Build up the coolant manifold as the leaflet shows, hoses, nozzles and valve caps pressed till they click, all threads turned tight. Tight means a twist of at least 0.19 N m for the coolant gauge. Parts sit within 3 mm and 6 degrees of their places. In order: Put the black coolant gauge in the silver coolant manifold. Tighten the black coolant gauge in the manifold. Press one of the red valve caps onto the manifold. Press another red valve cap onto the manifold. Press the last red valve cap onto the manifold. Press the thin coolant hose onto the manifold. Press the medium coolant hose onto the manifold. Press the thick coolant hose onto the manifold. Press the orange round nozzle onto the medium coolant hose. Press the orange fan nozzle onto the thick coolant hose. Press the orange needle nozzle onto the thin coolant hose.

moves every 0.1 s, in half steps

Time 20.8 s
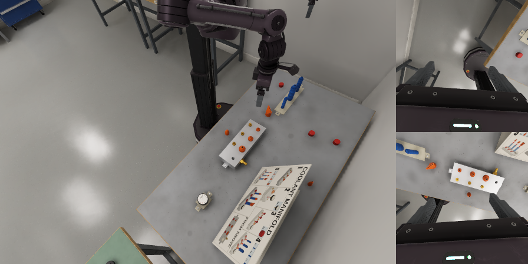C558 R548666390500600500466500406110e476572393 L637677546500600500466500406110e591578598

R498498502 L498498502
B501498497
B502494490
B505489479
B507483469
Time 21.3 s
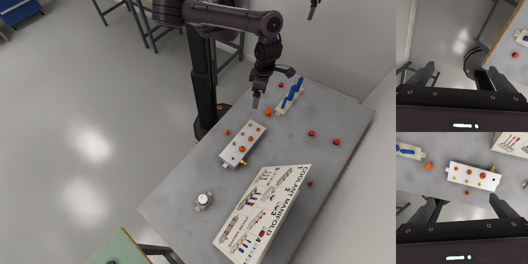C558 R543665386500600500462500407110e473572392 L639677538500600500462499408110e594578593

L497498492 B509477459
B511472450
B512468443
R494500499 B513464437
B514461431
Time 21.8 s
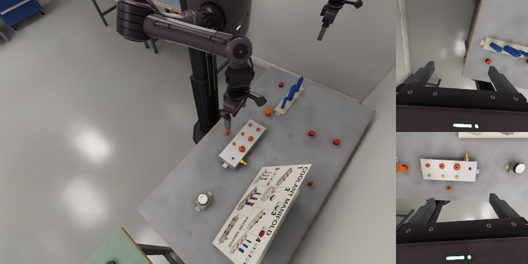C558 R515666362500600500443500418110e450572383 L642677489500600500443500418110e609578556

B515459426
B515457423
B515456422
B515456422
B515457423
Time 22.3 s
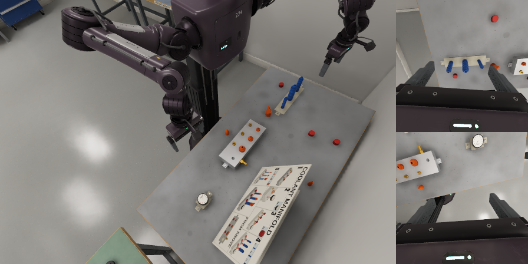C558 R469666340500600501422500438110e414572380 L628677424500600500421500438110e616578499

B515459426
B514461431
B513464436
B512468443
B510473450
